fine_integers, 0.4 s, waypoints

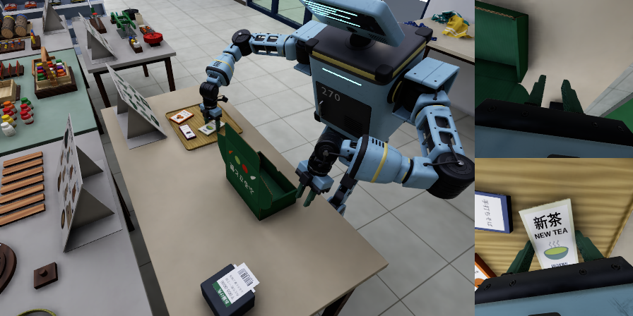R 422 -493 18, -1 0 -100, -15 99 0, 73. L 521 195 163, 25 -4 -97, 14 99 0, 30. Base. Camera 1051 527 888, -45 -58 -68, -79 62 -1
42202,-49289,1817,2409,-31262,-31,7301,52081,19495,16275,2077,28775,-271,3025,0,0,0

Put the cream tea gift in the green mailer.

43036,-45429,8315,5538,-30895,-19,6312,52080,19493,16271,2077,28775,-272,3025,-4,4,0
